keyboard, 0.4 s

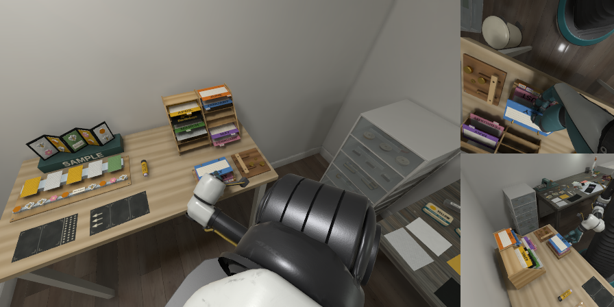R -57 631 454, -11 29 95, 8 96 -29, 0, tips 15 40 124, 23 52 125, 6 53 124, -10 42 56, -22 42 51. Base. Head -55 48. Camera 710, 0 74 67, 100 0 0

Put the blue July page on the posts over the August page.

> a1 f10 w3 k9 l3
